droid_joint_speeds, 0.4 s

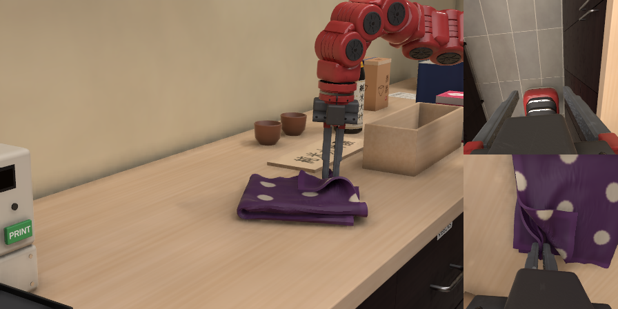R joints 34 6 30 25 62 -37 -52, 356 -511 42, 1 -3 -100, 44 -90 3, 7. L joints 10 34 -22 -2 7 -30 33, 659 -49 202, 0 0 -100, 0 -100 0, 80. Torso joints 805. Camera 1584 57 407, -82 -52 -24, -54 84 1

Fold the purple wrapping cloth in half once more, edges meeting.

[-0.04, -0.01, -0.01, -0.02, -0.04, 0.02, -0.02, 0.93, 0.00, 0.00, 0.00, 0.00, 0.00, 0.00, 0.00, 0.00, 0.000]
